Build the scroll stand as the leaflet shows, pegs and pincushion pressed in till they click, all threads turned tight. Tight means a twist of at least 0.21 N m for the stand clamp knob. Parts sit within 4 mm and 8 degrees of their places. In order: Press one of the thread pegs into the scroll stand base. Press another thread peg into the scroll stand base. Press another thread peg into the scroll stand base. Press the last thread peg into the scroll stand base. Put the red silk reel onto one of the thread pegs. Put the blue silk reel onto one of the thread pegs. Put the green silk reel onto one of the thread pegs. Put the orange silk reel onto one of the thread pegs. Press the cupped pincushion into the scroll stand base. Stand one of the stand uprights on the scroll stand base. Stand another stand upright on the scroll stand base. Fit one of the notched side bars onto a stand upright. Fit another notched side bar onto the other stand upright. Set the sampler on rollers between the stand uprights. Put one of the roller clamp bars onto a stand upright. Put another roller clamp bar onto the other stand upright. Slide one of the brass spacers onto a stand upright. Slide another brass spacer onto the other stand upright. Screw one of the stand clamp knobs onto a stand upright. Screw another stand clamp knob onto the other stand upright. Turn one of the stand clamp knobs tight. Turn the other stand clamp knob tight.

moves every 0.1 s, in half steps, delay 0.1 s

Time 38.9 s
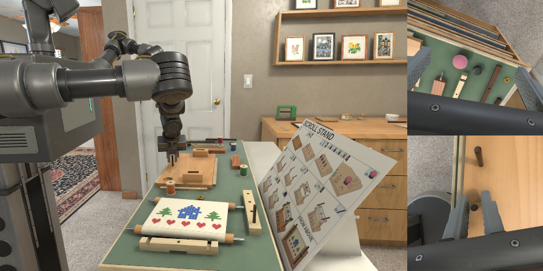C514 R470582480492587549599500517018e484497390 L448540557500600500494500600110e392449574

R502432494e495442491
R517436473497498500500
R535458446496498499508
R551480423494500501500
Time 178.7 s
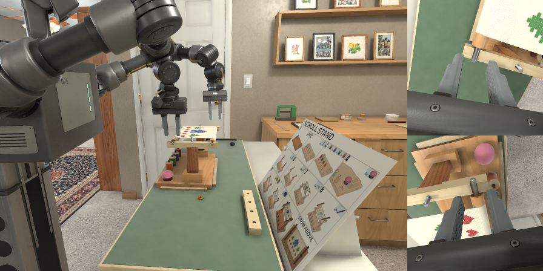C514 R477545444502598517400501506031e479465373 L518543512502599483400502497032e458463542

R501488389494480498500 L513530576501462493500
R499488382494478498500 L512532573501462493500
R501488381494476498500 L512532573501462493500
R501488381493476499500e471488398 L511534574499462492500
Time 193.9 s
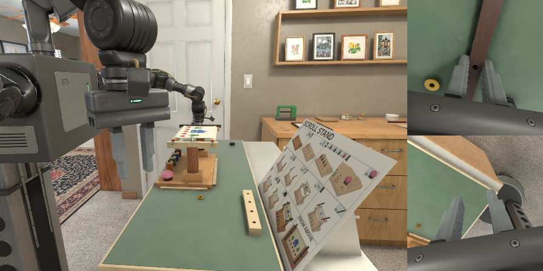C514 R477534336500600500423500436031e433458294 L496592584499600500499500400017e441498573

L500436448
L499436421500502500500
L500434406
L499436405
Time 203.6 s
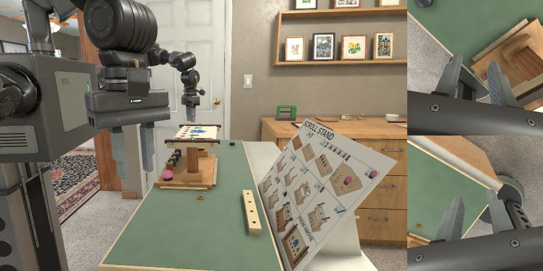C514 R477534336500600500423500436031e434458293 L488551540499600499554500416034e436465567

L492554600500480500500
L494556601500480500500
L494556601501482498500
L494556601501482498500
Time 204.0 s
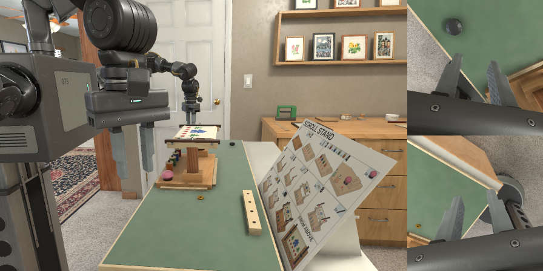C514 R477534336500600500423500436031e433458293 L486563561499600499566500425034e431474574

L492554600501480498500
L493554599502480501500e492548516
L496552598502480501500e498550512
L495550590501482498500e505544507
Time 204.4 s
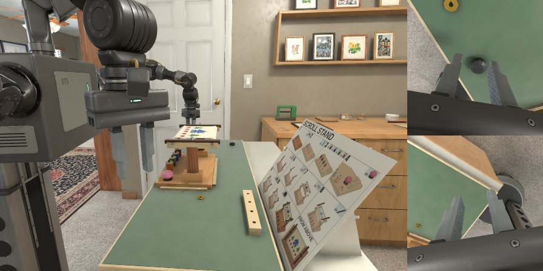C514 R477534336500600500423500436031e434458293 L485574581499600499575500434034e428483579

L497542578501484498500e505538504
L496528554501490498500e506532502
L499516533501494498500e506516499
L501506514e503508500
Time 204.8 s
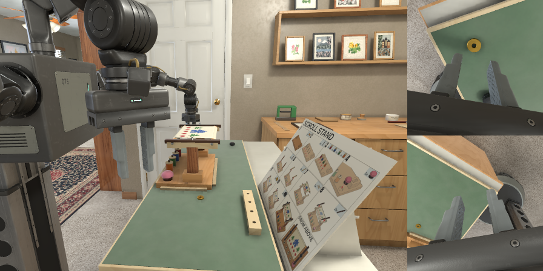C514 R477534336500600500423500436031e433458293 L484582596499600499581500442034e429492580

Le500502500
hold
hold
hold
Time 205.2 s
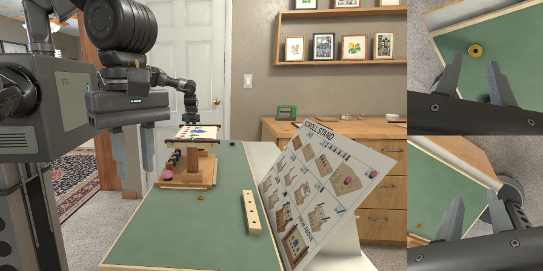C514 R477534336500600500423500436031e433458294 L484582597500600500582500443034e429493580

L502516501
L504532501500498500500
L503542500e510530498
L502544501e506532499
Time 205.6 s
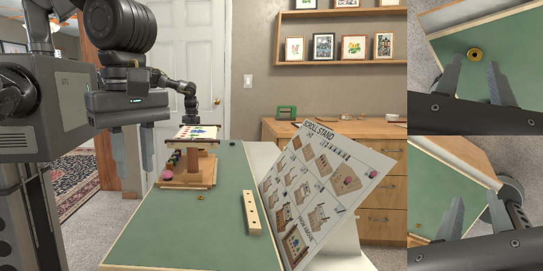C514 R477534336500600500423500436031e433458294 L484587597500600500582500443034e430494579

L499534502
L500522500
hold
hold
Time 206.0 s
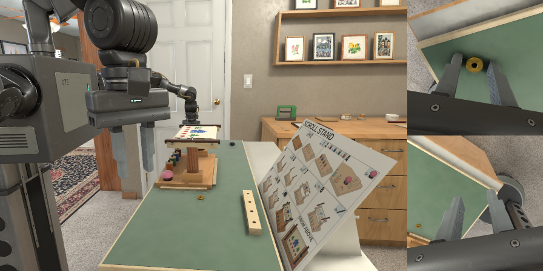C514 R477534336500600500423500436031e433458294 L484593597500600500582500443034e431499579

hold
L500502500500500500466
hold
hold
hold
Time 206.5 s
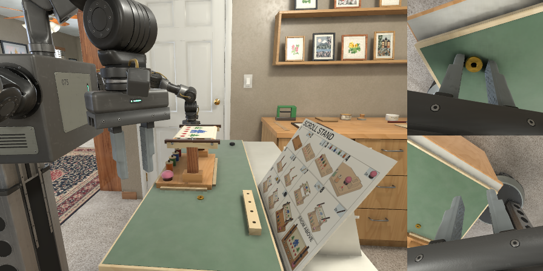C514 R477534336500600500423500436031e433458294 L485593597500600500582500443021e431499579

hold
hold
L501478493
L502454478500498500500
L511440446500496500500
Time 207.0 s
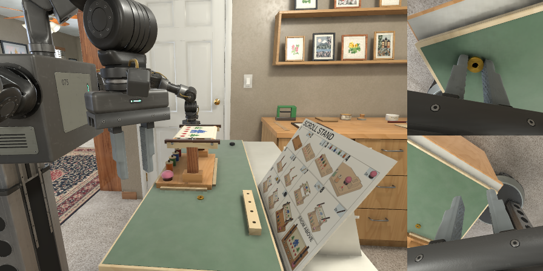C514 R477534336500600500423500436031e433458294 L485592597500600500582500443020e431498579

L514440418500494500500
L518440400500492500500
L518442400499492502500e516464487
L518444400499492502500e525454479
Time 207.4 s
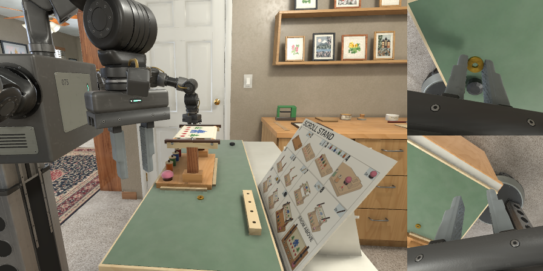C514 R477534336500600500423500436031e433458294 L487579582501600500585500447020e429493580

L518444400499490502500e528454476
L518442400499490502500e530450470
L519440399500492500500e535446464
L518442400500492500500e535440459
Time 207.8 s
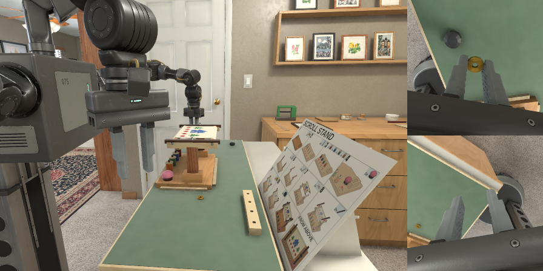C514 R477534336500600500423500436031e434458294 L491568562500600500588500453020e434483575

L519444399499492502500e536448457
L518444400497492500500e537446450
L518444400499492502500e535444446
L518442403500492500500e535448443
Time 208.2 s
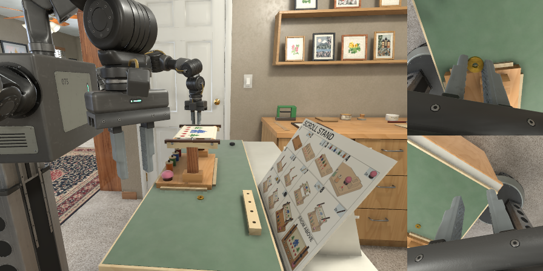C514 R477534336500600500423500436031e434458294 L495556541500600500591500458020e441472566

L517446405500492500500e532448440
L516450415498492499500e524448440
L512458427499494502500e521458447
L509466442499496502500e516474459
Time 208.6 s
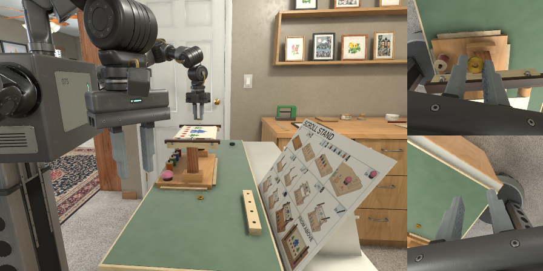C514 R477534336500600500423500436031e434458294 L498545521500600501593500463020e448460553

L509474455500496500500
L507482470
L504488483498498499500
L502494491
